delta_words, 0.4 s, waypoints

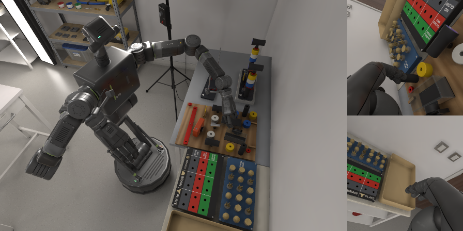R -218 677 380, 0 100 0, 84 0 -54, 96, tips 15 -12 123, 21 106 124, 4 106 125, -13 107 122, -28 104 102. L 287 976 718, 43 90 -9, 21 0 98, 91, tips 15 6 125, 23 -100 126, 6 -99 125, -10 -41 66, -22 -39 59. Base. Camera 1126, -4 79 61, 100 5 0

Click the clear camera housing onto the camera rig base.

R right 0 tipaway 0 L right 15 down 42 near 33 cw 11 tipright 1 open 1t500499500i500500500m500500500r500500499l500500500 B500500500
